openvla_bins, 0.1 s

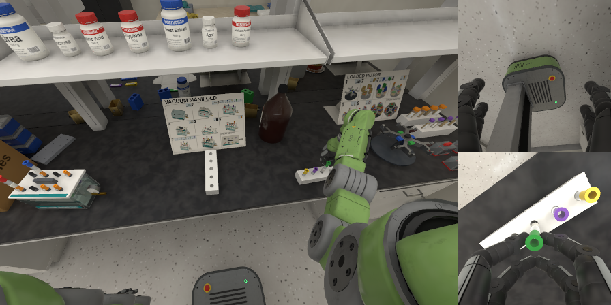R 471 40 832, 0 62 79, -93 -29 23, 10, tips 19 -13 146, 18 13 145, -18 6 145, -18 -5 145. L -440 673 732, 29 62 73, 12 -78 62, 126, tips 18 74 147, 18 -74 147, -18 -74 147, -18 74 147. Base. Head -8 51. Camera 1686, 0 -62 -78

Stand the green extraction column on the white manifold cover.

128 128 128 128 128 128 0 128 128 128 128 128 128 128 128 128 128 128 128 128 128 128 128 128 128 255 128 128 128 128 128 128 128 128 128 128 128 128 128 128 128 128 128
